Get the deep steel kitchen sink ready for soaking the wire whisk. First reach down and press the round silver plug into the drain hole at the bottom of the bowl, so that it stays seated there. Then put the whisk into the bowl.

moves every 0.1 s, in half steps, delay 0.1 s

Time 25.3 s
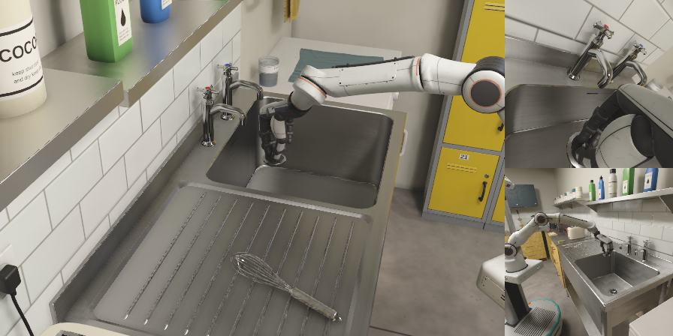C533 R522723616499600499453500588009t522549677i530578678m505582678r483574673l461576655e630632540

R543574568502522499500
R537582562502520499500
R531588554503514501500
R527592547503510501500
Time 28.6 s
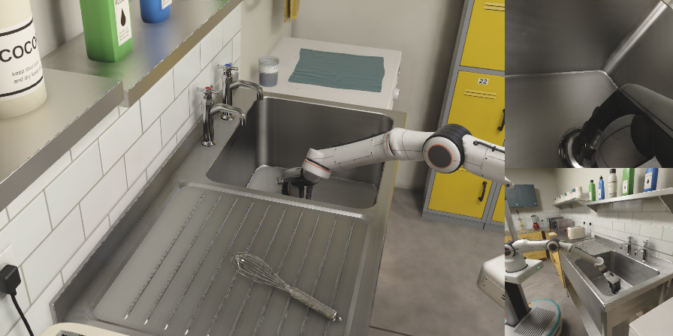C533 R541799650499600500473500596009t521548676i530576678m506582678r483574673l461576655e625684562

R505538497
R508544498
R508548498
R500500500500500500500
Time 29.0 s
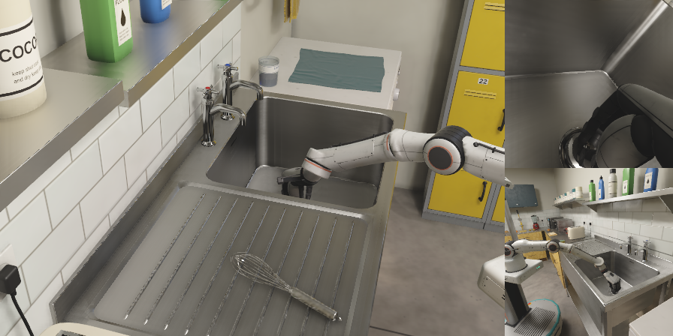C533 R541799650499600499473500596009t520548676i530574677m505582678r483574673l461576655e625685562

hold
hold
hold
hold
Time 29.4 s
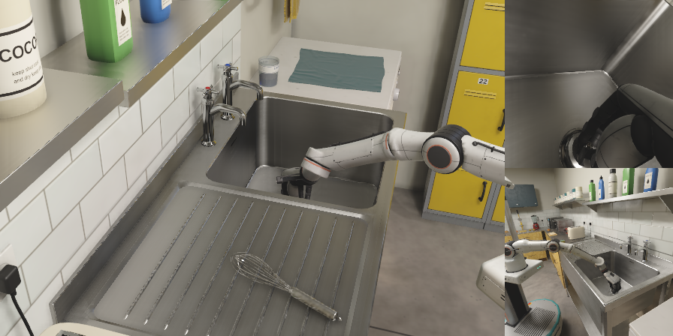C533 R540799650499600499473501596008t521549676i530574677m505582678r483574673l461576655e625685562

hold
R502500499t500507498i500497499m500497499
R503498501t500501500i500499500m500499500
R503496501t500499500i500501500m500501500r500501500l500501500
R502492499t500499500i500502500m500502500r500502500l500502500
R504480498t500498500i500503500m500503500r500503500l500503500
